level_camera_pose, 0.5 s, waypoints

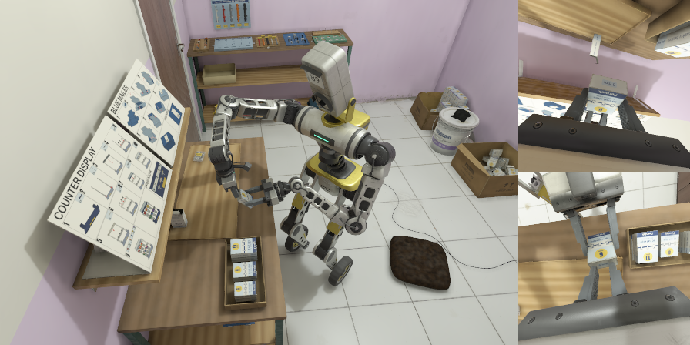R -127 876 805, 20 98 4, 17 0 -98, 20. L -85 921 812, -97 16 -17, 17 1 -98, 51. Base. Camera 1104, -3 69 72, 100 4 0
R468719451520598504517500402020 L479730453403516483517501402051 B500500500

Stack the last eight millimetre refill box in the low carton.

R448721452488599502511504401053 L478732436403518483517501402048
